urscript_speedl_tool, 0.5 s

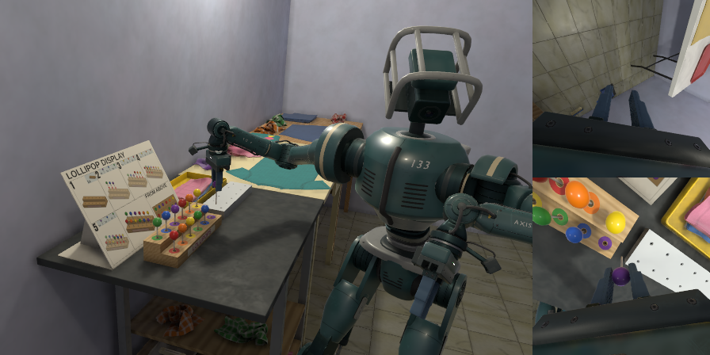R -140 521 1383, 0 100 1, -46 -1 89, 25. L 322 478 668, -38 82 -42, -54 -57 -61, 28. Base. Camera 659, 2 33 94, 100 -7 0

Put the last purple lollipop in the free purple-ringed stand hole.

speedl(in_tool([0.053, -0.054, 0.035, 0.00, 0.00, 0.00]), a=5) # right
rq_move(208) # right
speedl(in_tool([0.000, 0.000, 0.000, 0.00, 0.00, 0.00]), a=5) # left
rq_move(190) # left
set_base([0.000, 0.000, 0.000])
